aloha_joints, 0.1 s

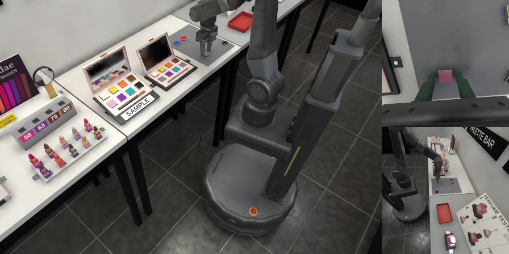R joints 16 21 103 0 56 -3, 405 -171 885, 0 0 -100, -24 -97 0, 41. Torso joints 353. Camera -49 921 1708, 28 -58 -77, -89 -45 1
[0.288, 0.370, 1.797, -0.002, 0.973, -0.045, 0.37, 0.353]

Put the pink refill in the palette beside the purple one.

[0.288, 0.378, 1.806, -0.002, 0.957, -0.045, 0.37, 0.353]
